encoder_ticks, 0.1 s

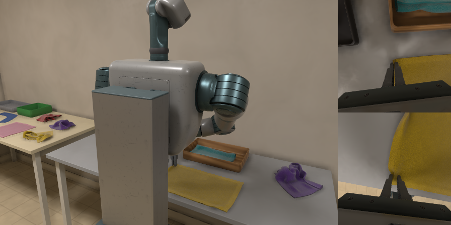R joints 60 -10 -113 98 -122 79 -65, 302 171 816, 0 0 -100, 5 -100 0, 17. L joints 78 33 -122 100 -109 50 -101, 527 173 816, 0 -8 -100, 5 -100 8, 4. Torso joints 860. Base. Camera -666 -417 1532, 85 45 -28, 47 -88 1
2734,1930,760,3158,663,2947,1304,17,2933,2420,657,3188,804,2618,899,4,860,0,0,2048

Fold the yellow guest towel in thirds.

2733,1936,757,3161,661,2944,1303,12,2932,2419,656,3186,804,2619,899,0,860,0,0,2048
